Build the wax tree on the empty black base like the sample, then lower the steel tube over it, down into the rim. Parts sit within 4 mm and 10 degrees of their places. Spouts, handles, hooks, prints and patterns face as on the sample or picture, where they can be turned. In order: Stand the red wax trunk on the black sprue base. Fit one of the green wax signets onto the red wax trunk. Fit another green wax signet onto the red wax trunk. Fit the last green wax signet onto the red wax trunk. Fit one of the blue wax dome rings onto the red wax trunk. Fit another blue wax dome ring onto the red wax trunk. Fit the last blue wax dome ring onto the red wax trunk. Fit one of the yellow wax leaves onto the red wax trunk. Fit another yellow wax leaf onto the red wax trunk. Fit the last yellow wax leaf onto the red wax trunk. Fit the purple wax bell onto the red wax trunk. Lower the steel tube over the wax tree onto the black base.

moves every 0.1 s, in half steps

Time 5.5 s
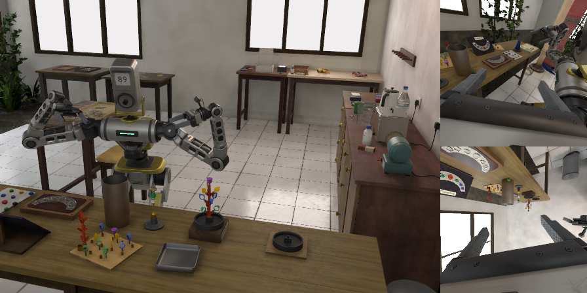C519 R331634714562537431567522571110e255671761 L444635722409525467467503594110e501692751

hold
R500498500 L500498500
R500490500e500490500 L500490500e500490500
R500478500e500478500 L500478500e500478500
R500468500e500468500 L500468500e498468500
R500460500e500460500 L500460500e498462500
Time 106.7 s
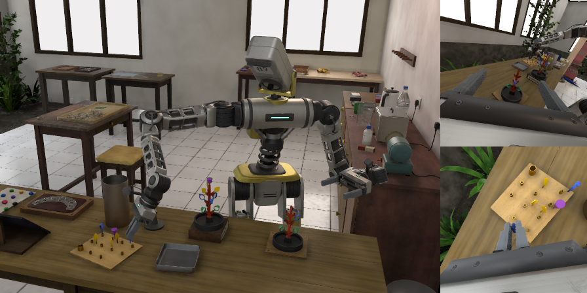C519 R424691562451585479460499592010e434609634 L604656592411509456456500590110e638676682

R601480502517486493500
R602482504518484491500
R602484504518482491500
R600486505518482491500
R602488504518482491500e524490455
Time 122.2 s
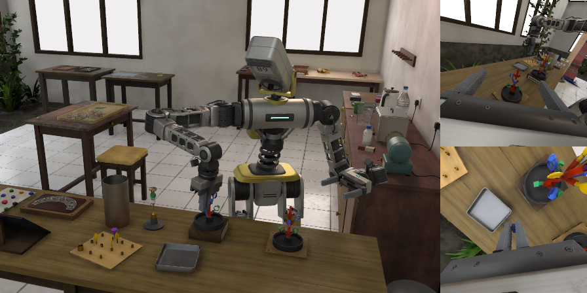C519 R491668572492599506565501576010e443603617 L604656592411509456456500590110e638676682

R609498516491504487500
R608500519491502487500
R605504523491502487500
R606506527491504487500
R605506530491504487500e543500458
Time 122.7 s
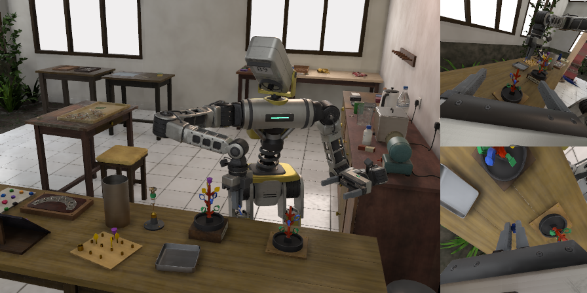C519 R521669578503600497568500573010e453603606 L604656592411509456456500590110e638677682

R602508533493502488500e551500456 Le499500498
R601512536493502488500e560506456
R595514537495502491500e563508457
R588514537496502493500
R573522531
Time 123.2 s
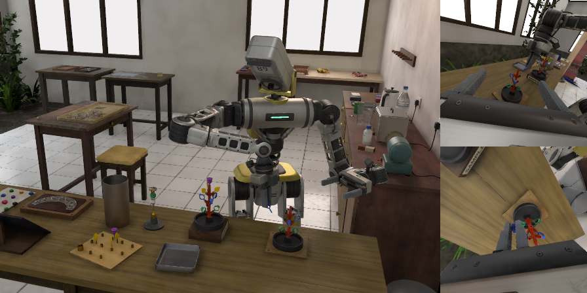C519 R547672588512599491569498572010e470604594 L605656592411509456456500590110e638676682

R559524521499500498500
R540522506
R523520497
R509514495
hold
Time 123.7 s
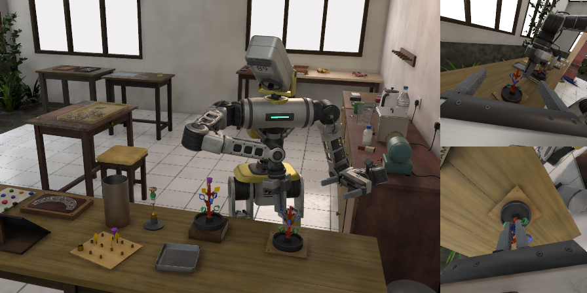C519 R557678590513599491569498572010e480608590 L604656592411509456456500590110e637676682

R500500500
hold
hold
R502504499498500501500
R504508498496500502500
R505510497
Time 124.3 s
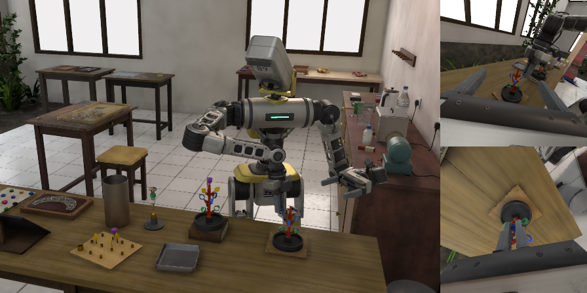C519 R558678589512599490569499572010e481609590 L604656592411509456456500590110e637676682

R504508495
R504508495
R506508494
R510504493501500506500
R512502493504500512500
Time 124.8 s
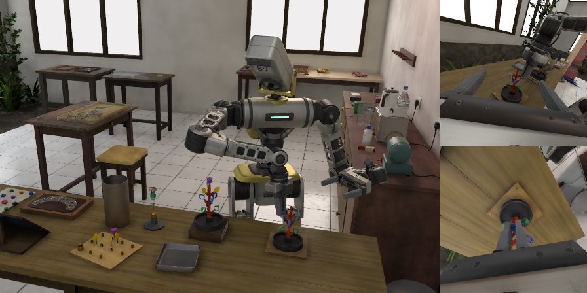C519 R559680588510599490569500572010e484609589 L604656592411509456456500590110e637676682

R515508490505500509500
R514514488506500506500
R514516488505500504500
R512516489
R509518488
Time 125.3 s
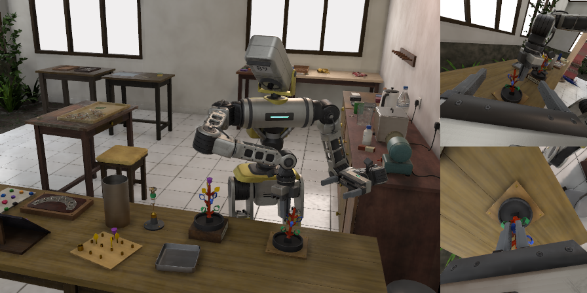C519 R562682586504600494569502572010e490610588 L604656592411509456456500590110e637676682

R508520489500500500500
hold
hold
R501510497499500498500
R496504502498500496500
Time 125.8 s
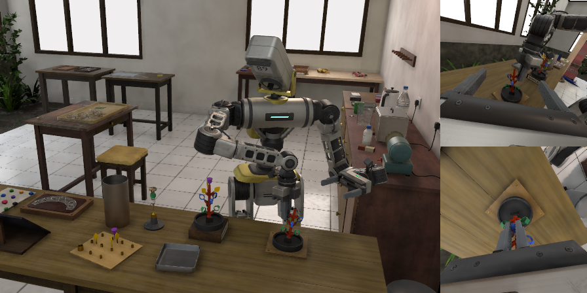C519 R563682585504600494569502572010e491610588 L604656592411509456456500590110e637676682

R493500504497500495500
R490498507494500494500
R490498510492500493500
R490498510491500491500
R494498506494500494500
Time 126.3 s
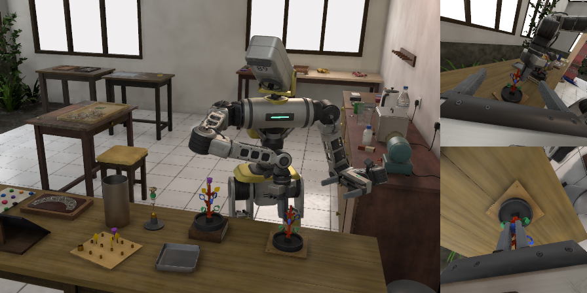C519 R561682587510599488569502572010e485610589 L605656592411509456456500590110e638676682

hold
hold
R500504500
R500506500
R499506503
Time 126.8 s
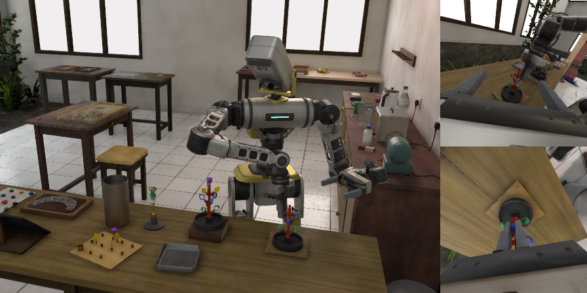C519 R560683587511599488569502572010e485611589 L604656592411509456456500590110e637676682

hold
R500500500
hold
R500500500500500500511
R500500500
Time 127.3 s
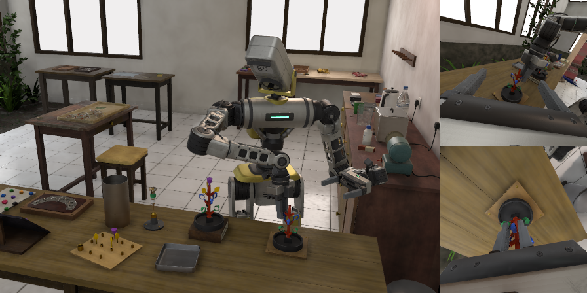C519 R560683588511599488569502572021e485611589 L604656592411509456456500590110e637676682

hold
hold
hold
hold
R498484501e497484499
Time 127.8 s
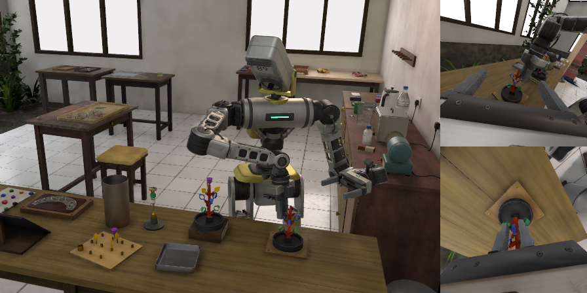C519 R560683588511599488569502572021e485611589 L604656592411509456456500590110e637676682

R496468502
R487450500
R472438495
R448438483
R424448473499502498500
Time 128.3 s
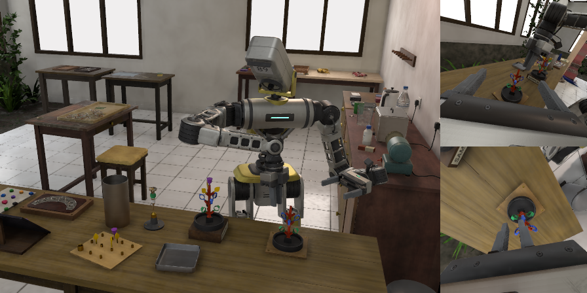C519 R552668585511599487569502572021e477603591 L605656592411509456456500590110e638676682

R410458469499504498500
R407468471497504499500
R405476472496504497500e415490562
R402482474496504497500
R398488475496506497500
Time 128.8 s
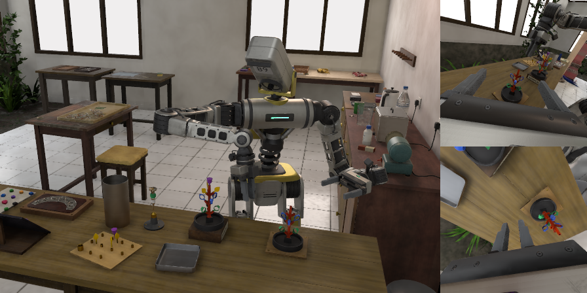C519 R525661578513598484572502569021e452600607 L605656592410509456456500590110e638677682

R399490477496506497500
R400494479496506497500
R398496480497506499500
R397500483497504499500
R397502485496504497500
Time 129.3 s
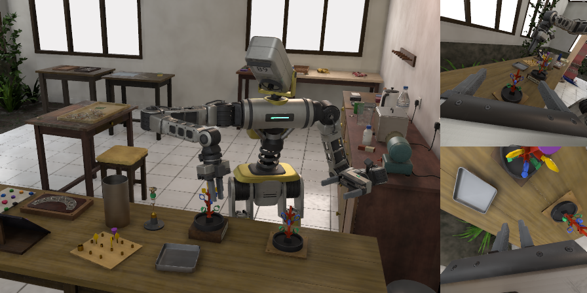C519 R497660572515597480575502566021e436604629 L605656592410509456456500590110e638677682

R396504488496506497500
R397506490496506497500
R398510492496504497500
R399512493496504497500
R399514493496506497500
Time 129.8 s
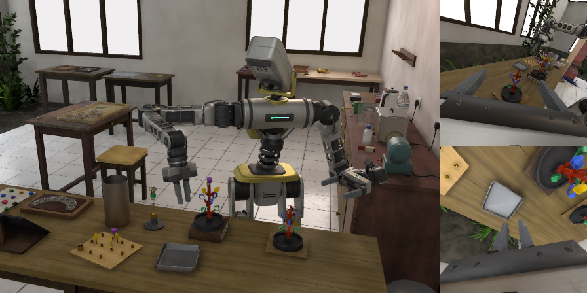C519 R469662570517596476579502562021e430607647 L604656592411509456456500590110e638677682

R398518496496506497500
R399520498496504497500e497510536
R398522501498504496500e499510528
R401524501496506497500e500506521
R402528503496506497500e502504517
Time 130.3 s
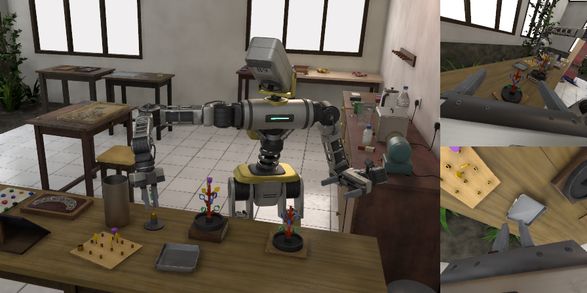C519 R442668570519594472582501558021e429608656 L605656592411509456456500590110e638677681

R402532508496504497500
R402534508496504497500
R405540510496506497500
R408544511
R415546512499502498500
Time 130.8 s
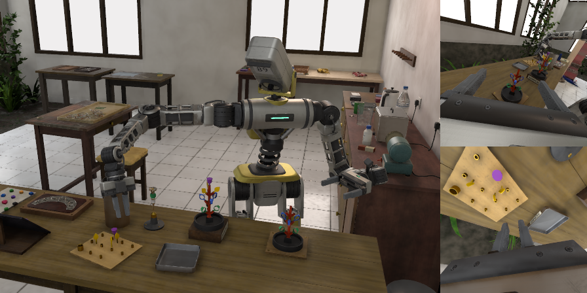C519 R416678572520593469584500555021e429609655 L604656592411509456456500590110e638677682

R426548510499502498500
R445548507
R462546505
R479538500
R493528495
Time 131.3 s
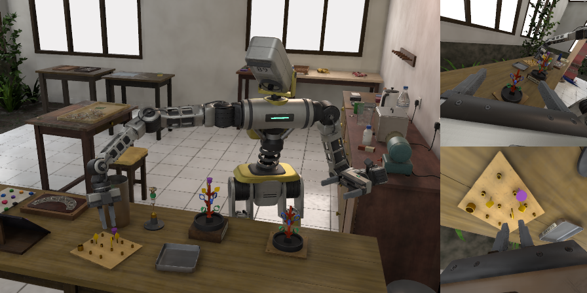C519 R404690574521593469584499554021e431609645 L604656592411509456456500590110e638677682

R500514496
R502504499
hold
hold
R501506497500500500497
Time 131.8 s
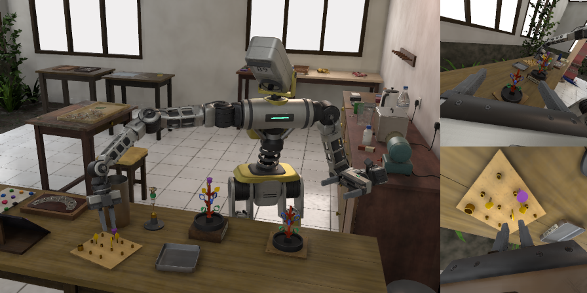C519 R405691573521593469584500554021e431609644 L604656592411509456456500590110e638677682

R503512496
R503514494499500503500
R503514494
R505522493
R506532490
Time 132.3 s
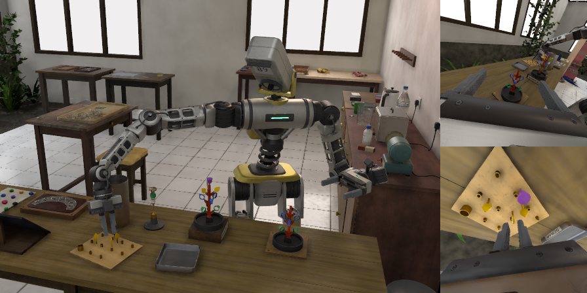C519 R405696572520593468584501554018e432610641 L605656592411509456456500590110e638677682

R508532489
R506526490
R503518494
R503510496
hold
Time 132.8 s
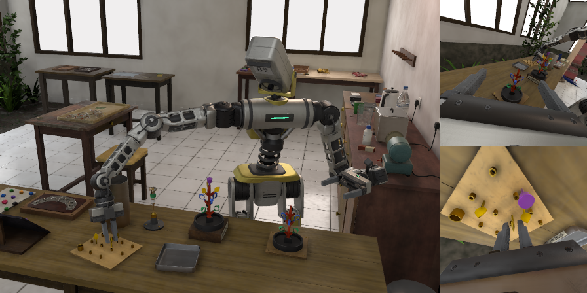C519 R407702570520593468584501554018e434613635 L604656592411509456456500590110e638677682

hold
hold
R500500500500500500488
hold
hold
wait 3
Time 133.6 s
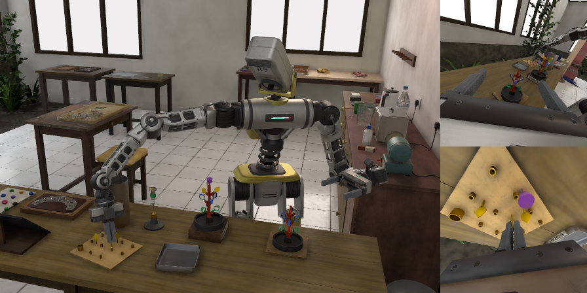C519 R407702570520593468584501554004e434613635 L604656592411509456456500590110e638677682

R500484500
R503468501
R521452500
R543444500503500501500
R566444501504498503500
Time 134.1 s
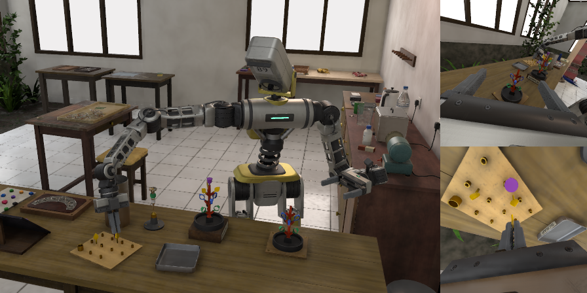C519 R412692569519593469584501554004e431609644 L604656592411509456456500590110e638677682

R582448501506498506500
R591454501509496509500
R596460501509496509500
R598466501510496510500
R599468503512496509500
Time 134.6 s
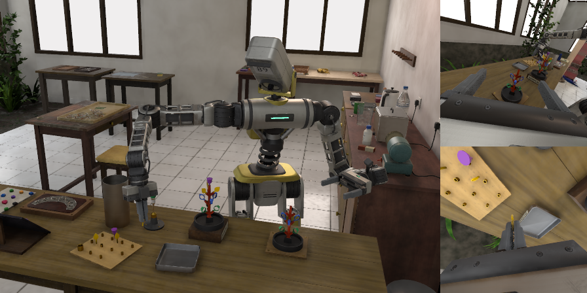C519 R439679570512597477582504557004e429608653 L604656592411509456456500590110e638677682

R601472502512496509500
R600476500512496509500
R602476499511496508500
R603478501511496508500
R601480502512496509500
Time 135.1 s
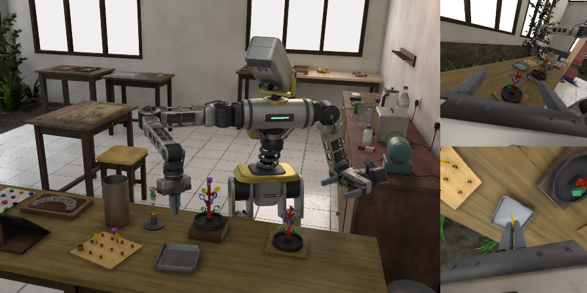C519 R467672570503599488579505561004e431607642 L604656592411509456456500590110e638677682

R603482501512496509500e525486425 Le500498500
R603482501511496508500e531482422
R603482501511496508500e539484417
R604486503512496509500e552484411
R603488501512496509500
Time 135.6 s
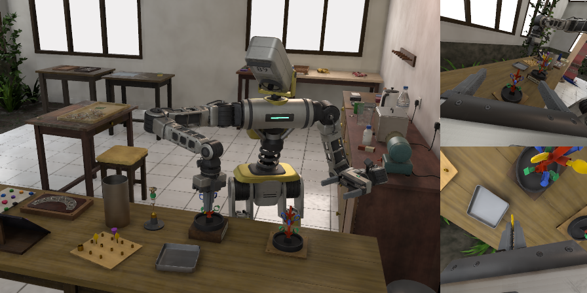C519 R495668571494600498576505564004e441603620 L604656592411509456456500590110e638677682

R603490501511496508500
R603490501511496508500
R603492501513496507500
R606492502513496507500
R606494502511494508500
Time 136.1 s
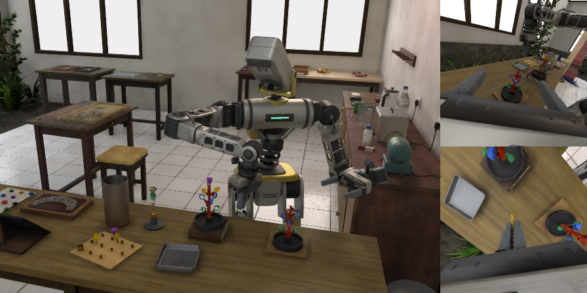C519 R523665571487599509574504568004e463601598 L604656592411509456456500590110e638677682

R606496502511494508500e609490446
R604496503511496508500e614492454
R603496501511496508500
R604502503513496507500
R604504503513496507500
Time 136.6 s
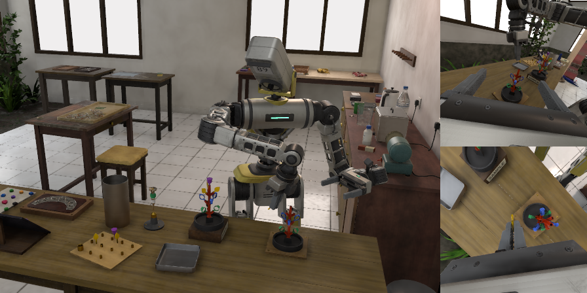C519 R549665572479596519571502571004e494601587 L604656592411509456456500590110e638677682

R599506503508496507500
R591508505505498504500
R578510506503498501500
R562512505
R536516508500500500500
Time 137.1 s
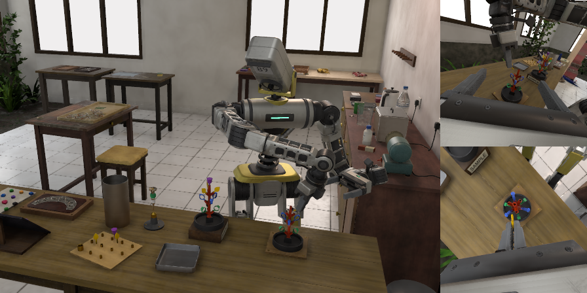C519 R573668573475594523569500572004e520605588 L605656592411509456456500590110e638677682

R515518510
R503512505
hold
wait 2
R499502503501500502500
R497506504502500504500
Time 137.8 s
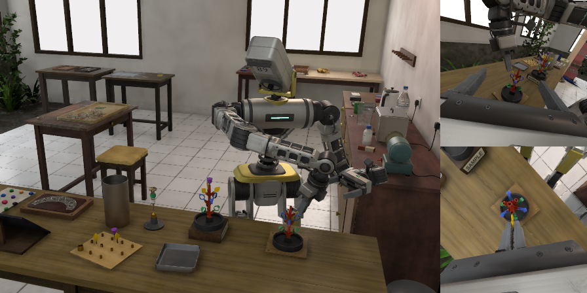C519 R574670575475594524569501572004e522606588 L604656592411509456456500590110e638677682

R496508505
R494508506
R494508506
R494508506
R490506510495500496500
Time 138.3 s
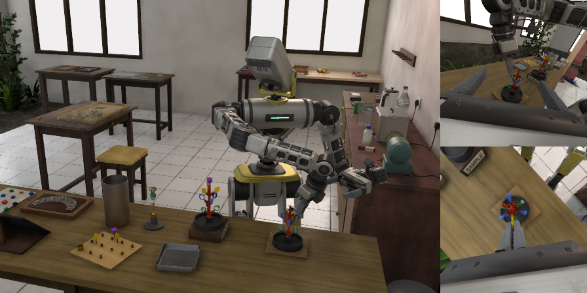C519 R572672576474593524569501572004e521607588 L604656592411509456456500590110e638677682

R485504515490500490500
R483504514490500490500
R485510515494500494500
R489514513498500496500
R491512509498500496500
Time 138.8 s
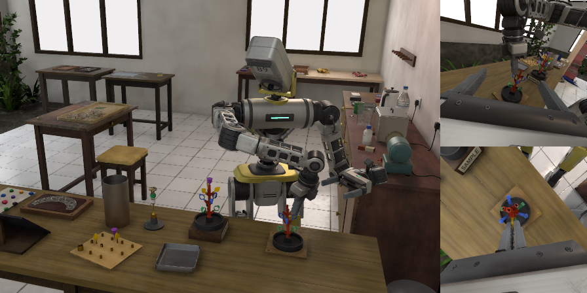C519 R569673580480596518569501572004e511606587 L605656592411509456456500590110e638677682

R490516507
R494516506501500502500
R499510498505500504500
R505504493507500508500
R511502487509500509500
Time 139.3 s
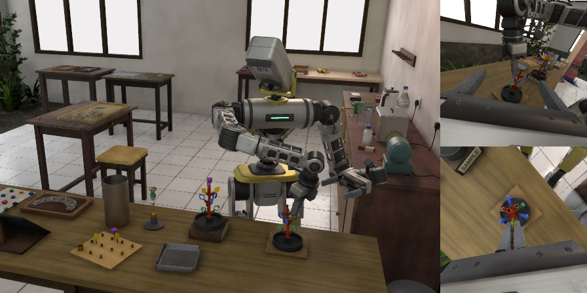C519 R569674579479596519569501572004e512607587 L604656592411509456456500590110e638677682

R514502488509500509500
R510502493506500506500
hold
hold
hold
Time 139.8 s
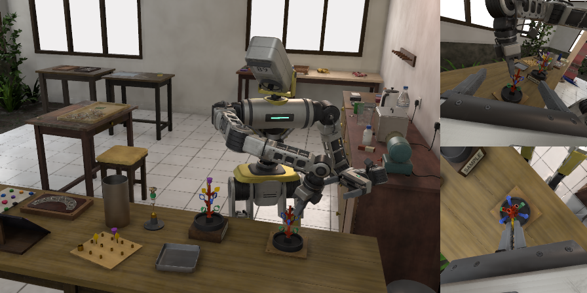C519 R571674578475594523569501572004e518608588 L604656592411509456456500590110e638677682

R500498500500500500514
hold
hold
hold
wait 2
R503486496
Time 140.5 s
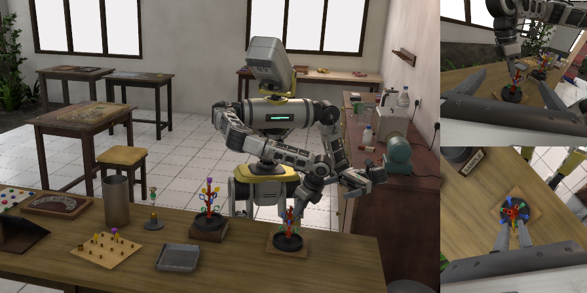C519 R571674578475594523569501572018e518608588 L604656592411509456456500590110e638677682

R503468494
R484452495500498500500
R458444498500496500500
R429444500499490498500
R411452503500484496500
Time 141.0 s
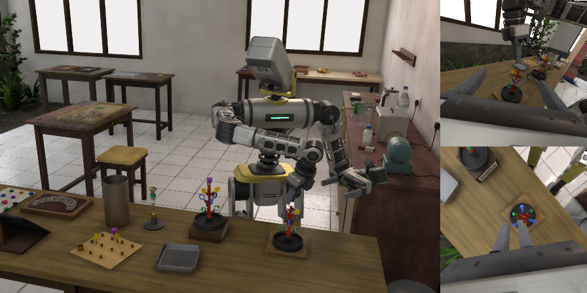C519 R560660577474594521565501576018e509601587 L605656592410509456456500590110e638677682

R402460503500478496500
R400468504499472498500
R398474505499470498500
R398478505499472498500
R395482504499472498500e404486533
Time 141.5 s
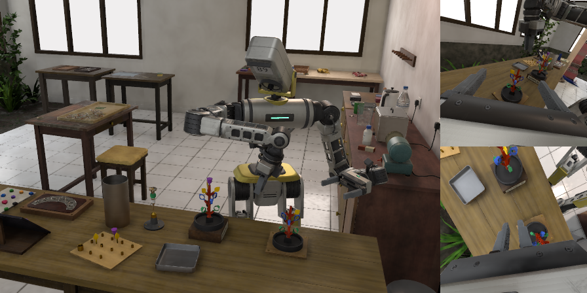C519 R533652578473595513544500590018e481595591 L604656592410509456456500590110e638677682

R395486504499472498500e406488541
R396492506499472498500
R396494506500472500500
R395498504500470500500
R395502504500470500500
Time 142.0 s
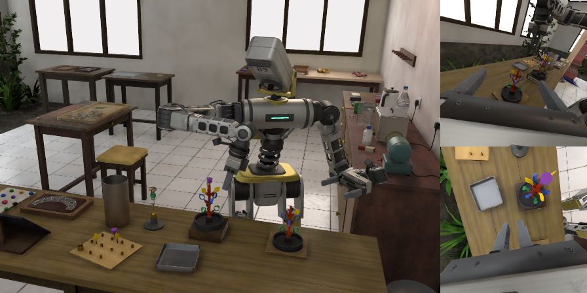C519 R504651579472596504518501598018e456595605 L605656592410509456456500590110e638677682

R396506506498472501500
R396508506499472503500
R395512504499470503500
R397516503499470503500
R398520505501472502500
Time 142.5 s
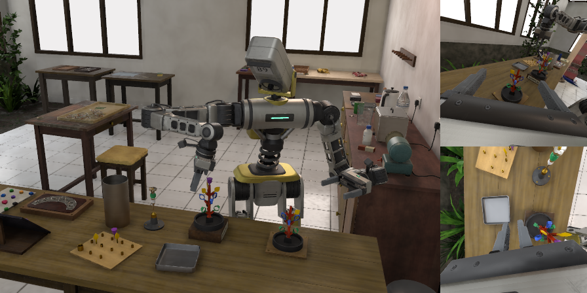C519 R476654580471596495491502600018e437601627 L604656592410509456456500590110e638677682

R398522505499472503500
R398526505499470503500
R400530504500470504500
R402534503498472505500
R403538502498472505500
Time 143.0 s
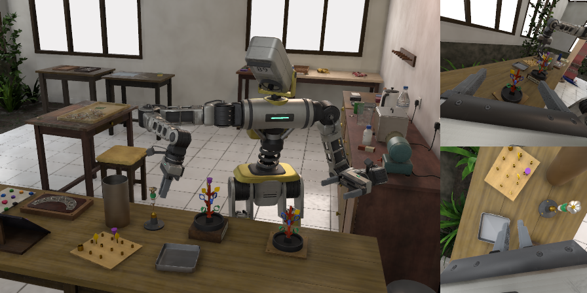C519 R448662581470595487465502594018e430607650 L605656592411509456456500590110e638677682

R406542503498470505500e496516564
R408546502498470505500e499514553
R410552501498474505500e500512543
R414558501499478507500
R422564499500484504500
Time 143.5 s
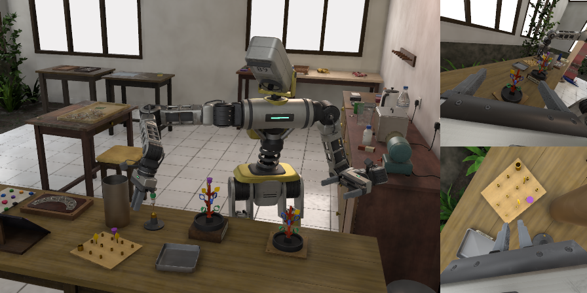C519 R423676582470593479443500583018e429610663 L604656592411509456456500590110e638677682

R432566496501490502500
R451562493
R466554491
R480542493498500501500
R490530494
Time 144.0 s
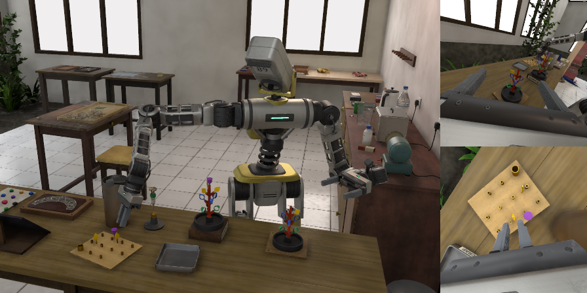C519 R413691580470593478441500581018e429609658 L604656592411509456456500590110e638677682

R495514496
hold
hold
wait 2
R496512497500498500500
R494524497500494500500
